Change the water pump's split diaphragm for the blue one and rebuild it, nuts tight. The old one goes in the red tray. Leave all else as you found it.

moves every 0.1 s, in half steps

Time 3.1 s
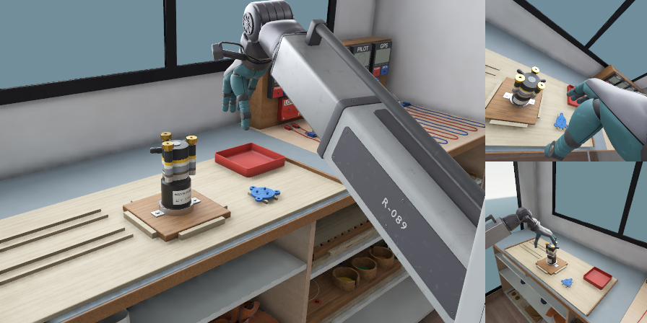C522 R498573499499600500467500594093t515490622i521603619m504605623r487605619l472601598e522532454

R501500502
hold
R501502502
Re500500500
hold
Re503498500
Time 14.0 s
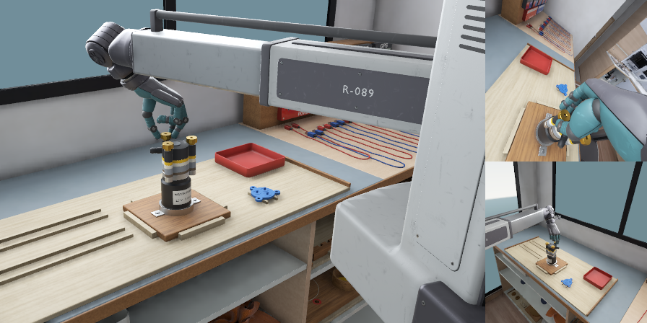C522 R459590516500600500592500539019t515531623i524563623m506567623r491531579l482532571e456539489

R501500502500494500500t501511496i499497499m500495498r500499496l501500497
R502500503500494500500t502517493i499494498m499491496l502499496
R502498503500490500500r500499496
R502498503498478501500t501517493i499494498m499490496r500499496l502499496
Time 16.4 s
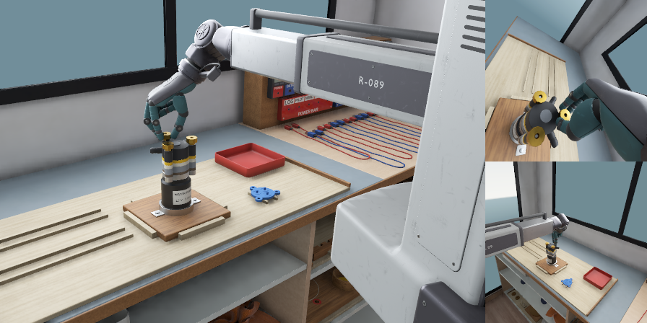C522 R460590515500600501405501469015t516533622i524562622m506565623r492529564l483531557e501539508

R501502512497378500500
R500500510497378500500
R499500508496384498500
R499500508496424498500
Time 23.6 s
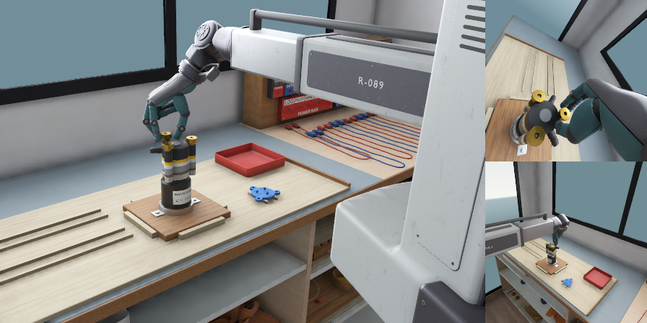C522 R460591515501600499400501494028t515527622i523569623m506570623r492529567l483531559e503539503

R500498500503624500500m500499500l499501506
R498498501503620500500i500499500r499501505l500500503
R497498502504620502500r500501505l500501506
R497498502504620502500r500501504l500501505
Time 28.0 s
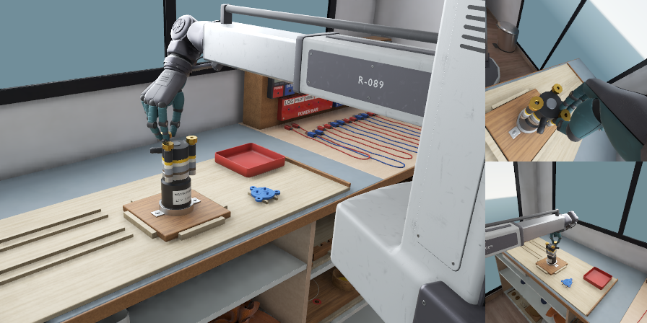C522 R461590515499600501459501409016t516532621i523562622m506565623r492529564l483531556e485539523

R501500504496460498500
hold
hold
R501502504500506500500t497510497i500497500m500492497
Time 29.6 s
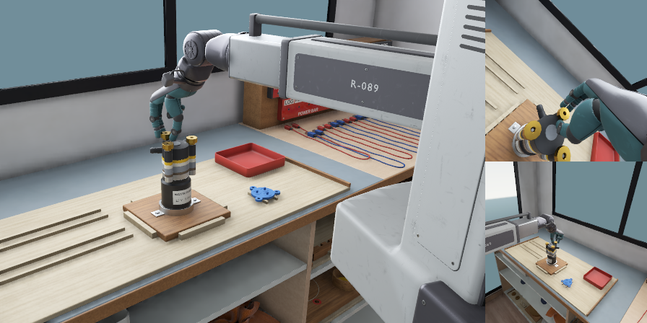C522 R460591515501600498434502575025t515528621i524568623m506570624r492529568l482531560e499539482

R497496502504622499500r500501503
R500496503504624499500t500499500r500501504l500501506
R499496506504624499500i500501500r500501505
R499498506503624498500
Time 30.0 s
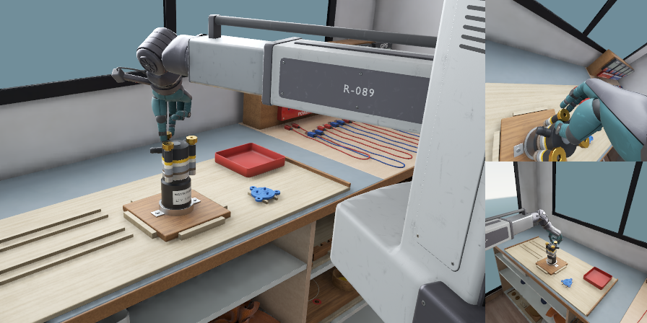C522 R460591516499600499515501599027t516527622i524568623m506569623r492530574l482532565e480539475

R501498504502626499500r500501503l500501502
R500498503502626499500l500500504
R502498503500620497500l500500504
R502498503499580498500r500500501
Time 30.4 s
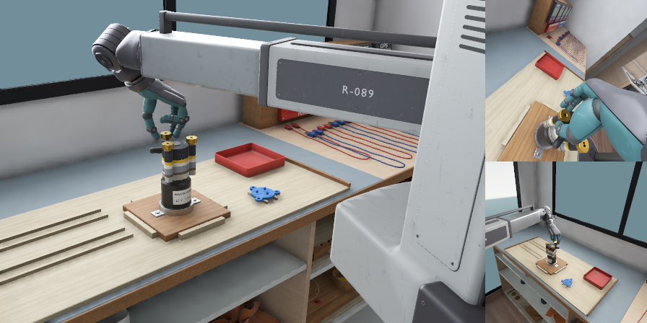C522 R459591516499600501587501550027t516527622i524568623m506569623r492531577l482532569e459539486

R501498502499532498500
hold
hold
Ri500501500m500499500
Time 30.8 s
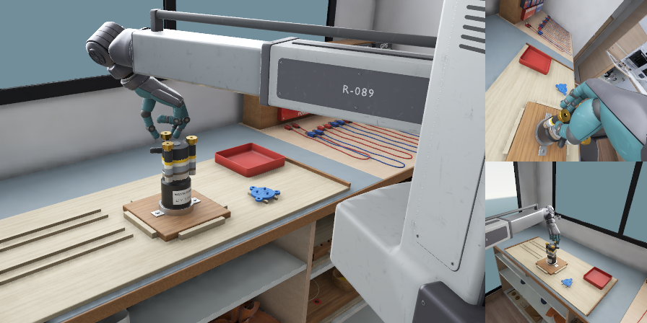C522 R459590516500600500593500537027t516527622i524569623m506569623r492531578l482532570e456539489

R504500502499498498500t499504500i500497500m500496500
Rm500495500
R501500502498496501500m500495500
R501498502498494501500t500499500i500497500m500495500
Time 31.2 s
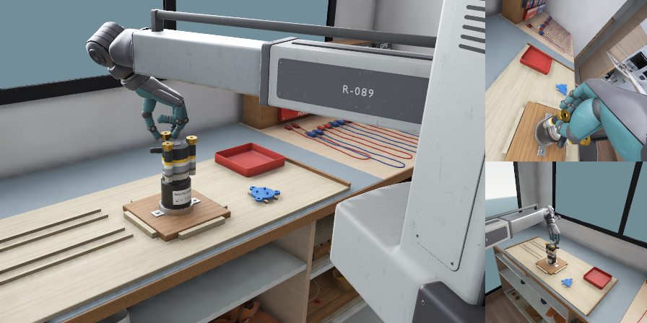C522 R460590516500600500592500540021t515529622i524566623m506565623r492531578l482532570e456539489

R501498502500492500500i500497500m500500501
R501500502500490500500i500497500m500501500
R501500502500480500500t500503499i500501500m500498499
R501500502500442500500t501508498i500499499m500495498r500499498l500500499
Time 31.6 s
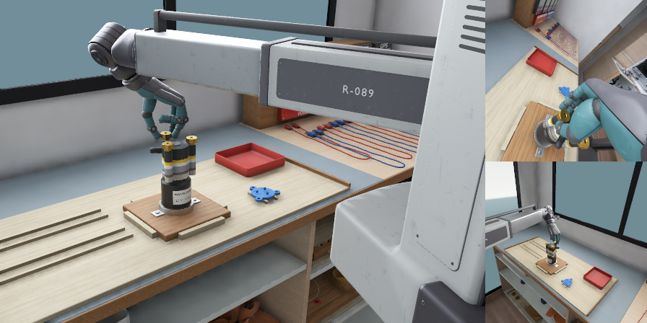C522 R460590516500600500586500552021t515528622i524564623m506565623r492531578l482532570e458539487

R501500502500402500500t501511497i499498499m500493498r500499496l501499496
R503500500500384500500t500507498m500494498l502499496
R503500500500378500500t499507498m500494498r500499496l502499496
R504500499498378501500t498508498i500498500m500493498r500499496l502500496
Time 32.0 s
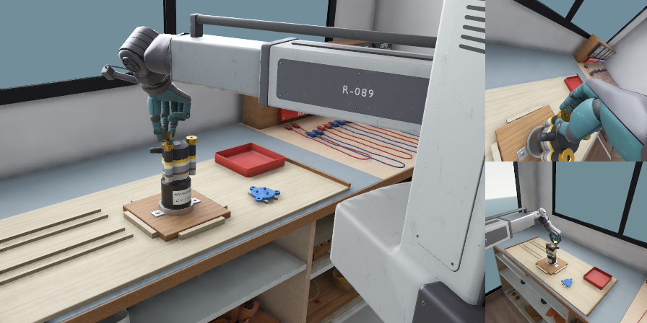C522 R459590516501600499518501598017t517531621i523562622m506563623r492530574l483531565e475539476

R504500499498378501500t497510497i500497500m500493497r500499496l501499496
R506502501500380503500t497511496i500496499m499492497r500499496l501499496
R506502501500378503500t497511496m499491496r500499496l500499496
R506502501500382503500i499496499r500499496
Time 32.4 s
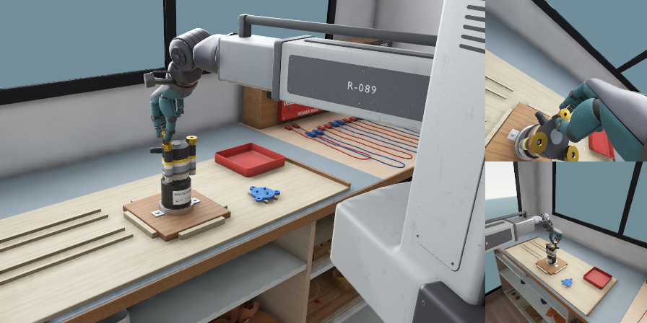C522 R460590515501600500436501577016t518532621i524562622m506564623r492529570l484530560e496539479

R507502503497382502500i499495499r500499496
R507502503497382502500t496510497r500499496l500501499
R507502503497380502500
R506500505497378502500
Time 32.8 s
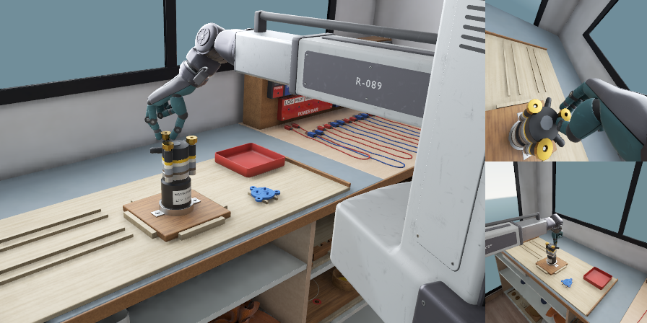C522 R460590515501600501400501502015t516533621i523562622m506564623r492528566l483530558e504539497

R506500505496378501500t497509497r500500497l500501499
R505500506496378501500
R505500506496378498500
R505500506496376498500
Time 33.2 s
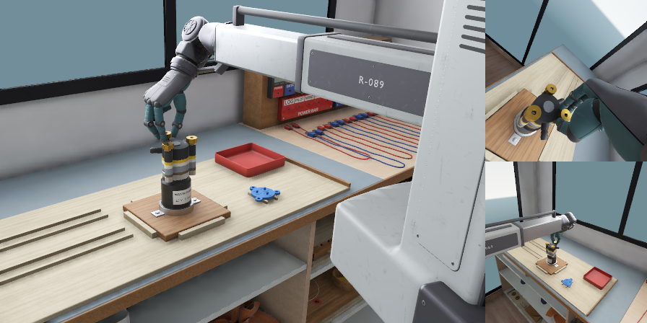C522 R460590515500600501435501424015t516532621i523562622m506564623r492528565l483531557e494539518

R502500506496384498500
R502500506496424498500r499501498
R502498506496468498500
hold
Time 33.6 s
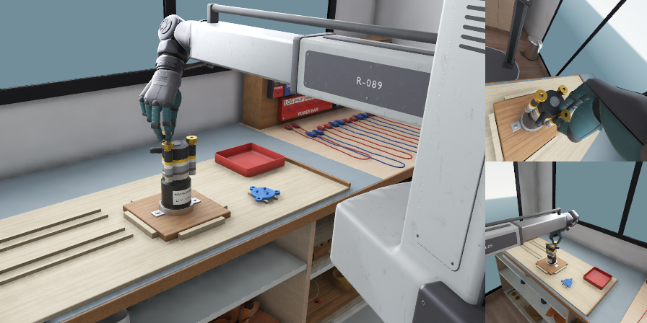C522 R460590516499600500475500403016t516532621i523562622m506564623r492529564l483531556e481539525

R502500503
Rt498507497i500497499m500492497
R502500503500504500500t499503499i500499500m500497499r500500499
R502500503500514500500t501500500i500501500m500501500r500499500
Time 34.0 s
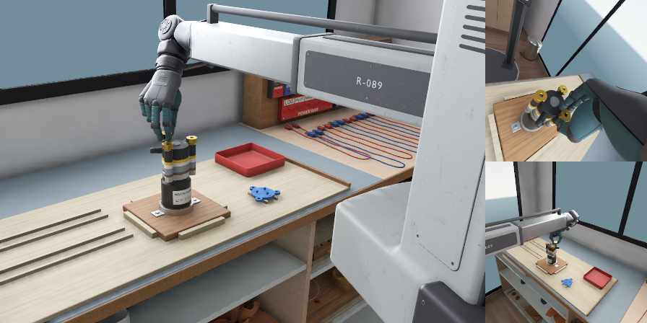C522 R460590515499600500473500404017t516532621i524562622m506565623r492529564l483531556e481539525

R502500503502552499500t500499500r500499500
R501502502502594499500i500501500m500501500r500501500
R502500499501618502500t500499500i500501500r500501499
R502500499501624502500t500498500i500502500m500501499
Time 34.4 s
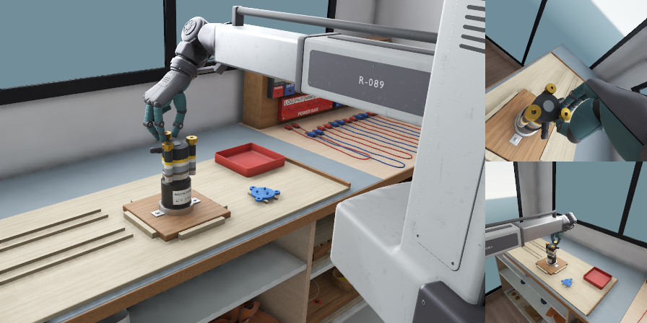C522 R460590515501600500419501442020t516530621i524565623m506567623r492529564l483531557e494539518

R500500500501624502500t500498500i499501500
R500500500501624502500
R500498500501624502500
R500498500504624502500
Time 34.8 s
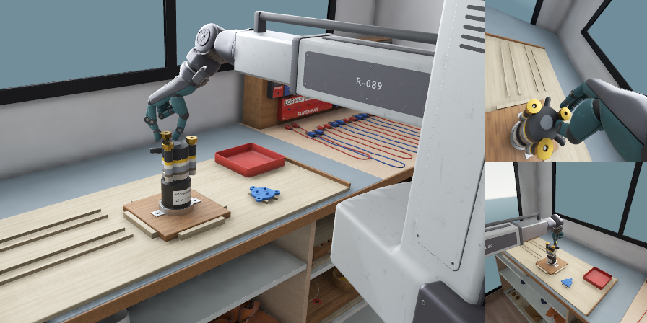C522 R460591515501600498404502527023t516529621i523566623m506568622r492529564l483531557e504539497

R498498501506622501500
R498496501504620502500r500500501
R500496503503620500500
R500496503503622500500r500500503l500500504
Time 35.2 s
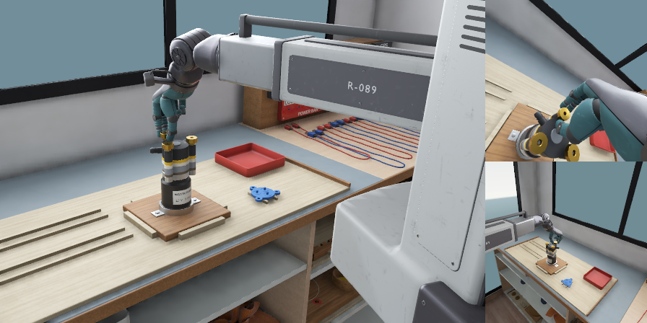C522 R460590515500600498459502591023t515529621i523566623m506568622r492529565l483531557e497539479

R498496504504624499500t500499501l500499504
R498496504504624499500i501500500r499500503
R498498504503624498500i501501500r499500503l500500504
R501498504502624499500i500501500r500500503l500500502
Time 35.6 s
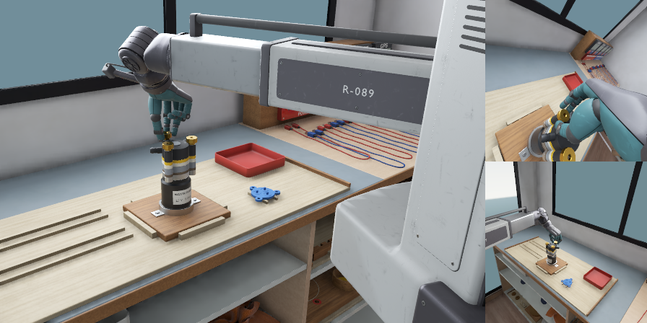C522 R460590516499600500545501589025t515528622i524567623m506568622r492529570l482531562e475539476

R501498504500624497500t500499500i500502500r500502505l500501505
R501498504500622497500r500502505l500501506
R500498503500584497500l500501506
R501498502498536497500r500501503
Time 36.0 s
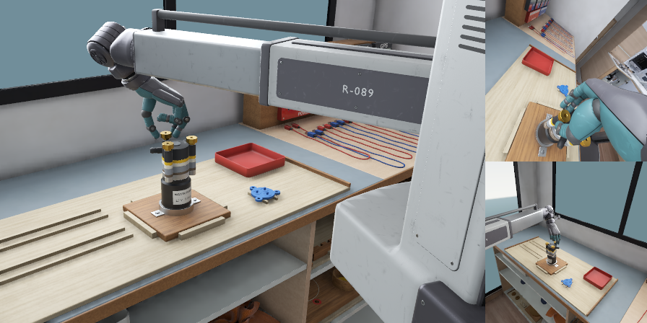C522 R460590516500600501592500538026t515527622i524568623m506568622r492531575l482531568e457539488

Rr500501502
Rl500501502
R501500502500500500500t500501500r500500501l500501502
Rt500504500i500497500m500497500l500501502
Rt500505500m500496500
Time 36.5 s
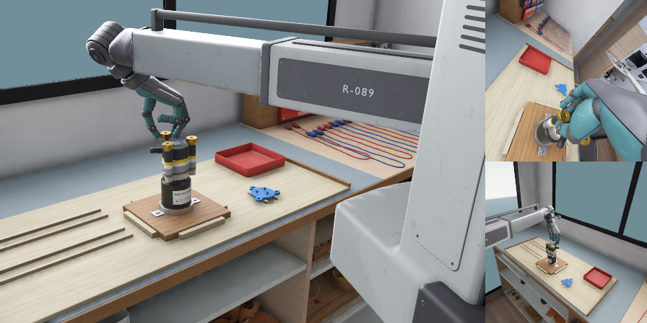C522 R460590516500600500593500537023t515529622i524567623m506567622r492531578l482532570e456539489

R501500502500498500500i500496500
R501500502500496500500t500499500i500496500m500496500
R501500502500494500500i500496500m500501500
R501500502500494500500t500505499i500499500m500499500
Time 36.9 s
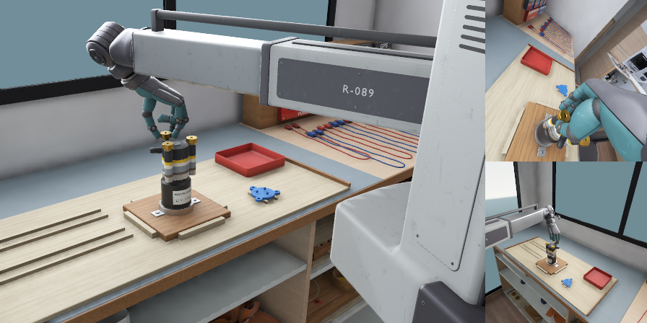C522 R460590516500600500591500540020t515529622i524562623m506565623r492531578l482532570e456539488

R501500502500490500500t501512496i499498499m500496498r500499496l501499497
R501500502500484500500t501517494i499495498m500492497l502499496
R503500500498450501500t501515495r500499496
R503498500498410501500r500499496l502500496
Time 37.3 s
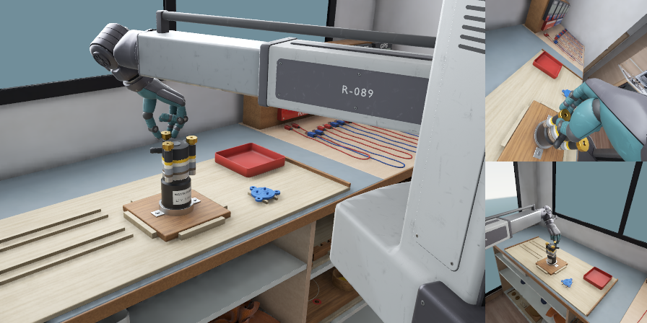C522 R459590516500600499578501563015t516532621i523562622m506564622r492530574l483531566e460539485

R503498500500386500500r500499496l501499496
R504500502500378500500r500499496l501499496
R506500501500378500500t499513495r500499496l501499496
R506500501500378500500r500499496l501500496
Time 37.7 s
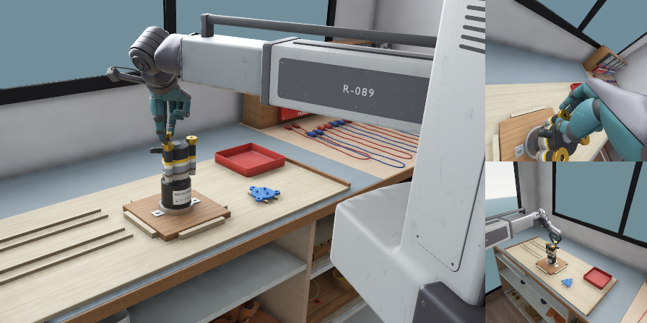C522 R459590515501600499502501600015t517532621i524562622m506564622r492529570l484530561e480539475

R506502501498378501500t498514495r500499496
R506502501500378503500r500499496l500500498
R507502503500380503500
R505502504500382503500t497512496r500500497l500501498
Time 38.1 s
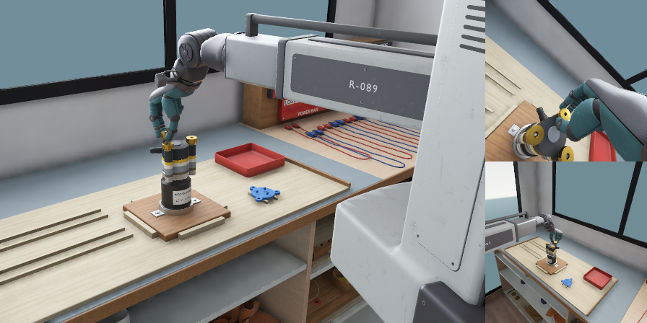C522 R460590515501600500424501566015t517533621i524563622m506564622r492528567l483530558e499539481

R506502505497382502500
R506502505497380502500
R504502505497376502500i499494499m500492497r499501498
R504502505497376502500
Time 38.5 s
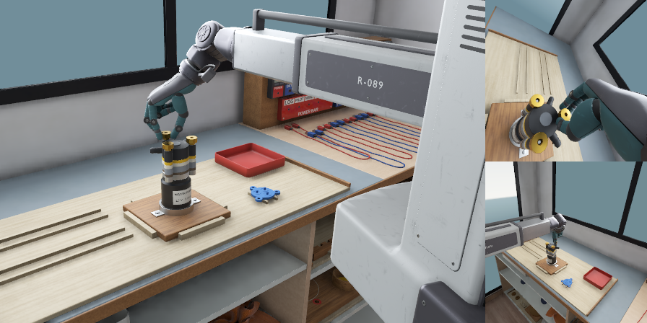C522 R460590515500600501401501485015t516533621i524562622m506565622r492529565l483531556e504539501

R505502506497378500500
R505500506497378500500
R502500506497378500500
R502500506496380498500
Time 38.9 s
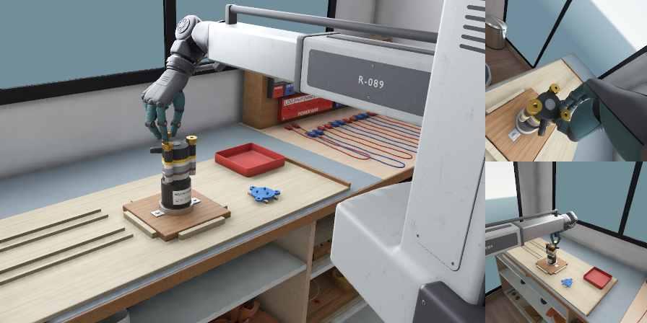C522 R460590515499600501449501414015t516533621i524562622m506565622r492529564l483531556e490539521

R502500506496412498500
R501500504496460498500
hold
hold
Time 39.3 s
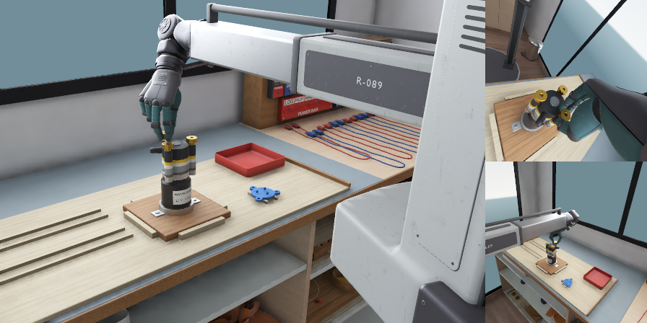C522 R460590516500600500475500403015t516533621i524562622m506565622r492529564l483531556e480539525

R502500503500504500500t498508497i499497499m500495498r500500499
R501500502500516500500t500502500i500499500m500499500
R501502502500556500500t500499500i500501500m500501500r499500500
R501502502500598500500r499500500
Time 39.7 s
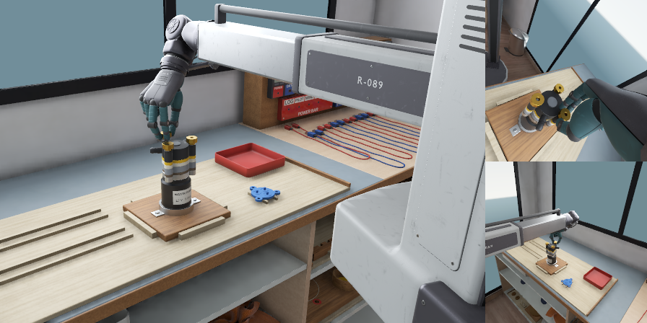C522 R460590516500600500449500414019t515532622i524564623m506567623r492529565l483531556e485539524

R502502499501618502500t500499500i500501500r500501500
R502500499503624500500t500499500i500501500m500500499r500500499
R500498500503626500500t501497500i500502500m500502500r501500500l500500501
R500498500501624502500
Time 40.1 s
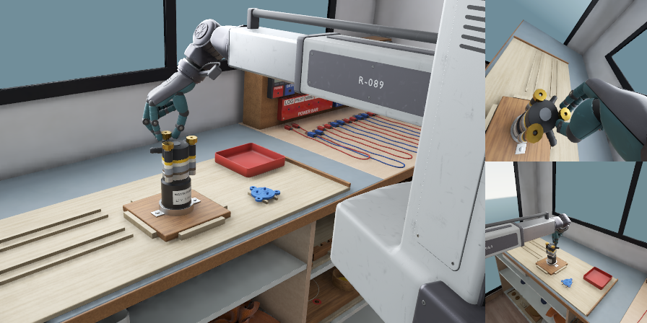C522 R460590515501600499401501486022t516529622i524566623m506568622r492529565l483531556e501539508

R501498502502622503500t500498500r500500501
R500498500504622502500t500499500m500499500r499500503l500500502
R500498500504620499500t500499500m500499500l500500502
R498498501504620499500i500501500r500501506l500499506
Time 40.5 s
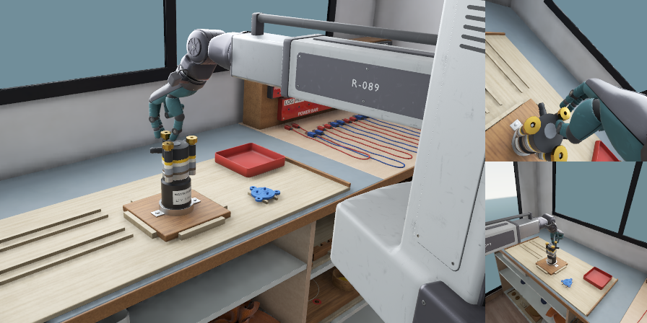C522 R460590515501600498426502567024t515529621i524567623m506568622r492529568l483531558e502539486

R497498502506620501500t500498500
R498496504506622501500l500500505
R498496504503624500500i500501500m500501500r500501503
R499496506502624499500r499501503l500500502
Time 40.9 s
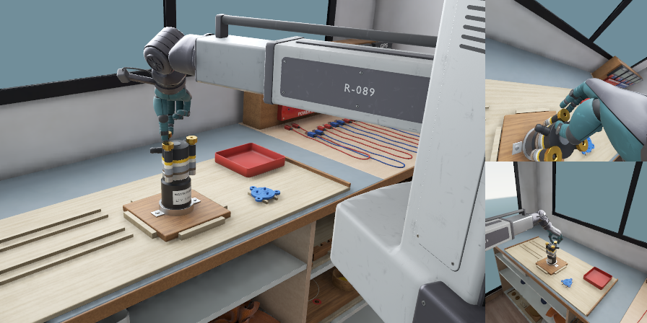C522 R460590515499600499505502600026t515527621i524568623m506568623r492530573l483531564e486539475

R501498504503624498500r499501503l500501502
R501498504502624496500r500501504l500501506
R500498503500624497500
R500496503500620497500r500500502l500501502
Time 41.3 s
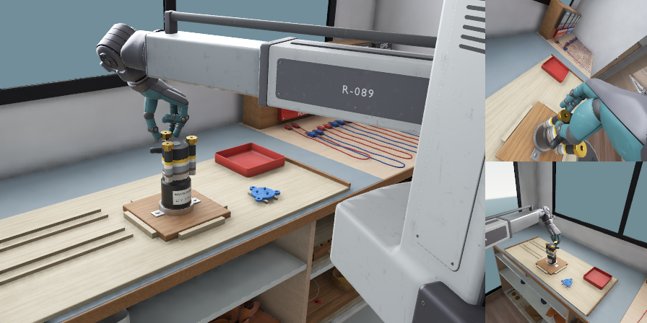C522 R460590516498600500581501559026t515527621i524568623m506569623r492531578l482532569e463539482

R501498502500580497500l500501502
R501498502498532497500
hold
hold
